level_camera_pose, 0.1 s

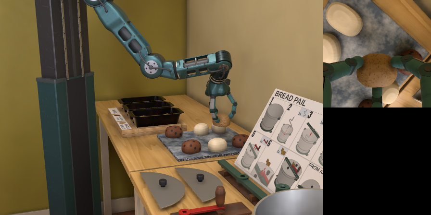R 236 416 1491, 17 99 1, 39 -6 -92, 52, tips 0 -35 152, 30 17 152, -30 17 152. Base. Camera 529, 0 24 97, 100 1 0
R559604623517599501539494408052t500500500i500500500m500500500 B500500500

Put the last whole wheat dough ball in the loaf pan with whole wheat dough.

R557600625515599501526497403037t500502499i498499500m503498499
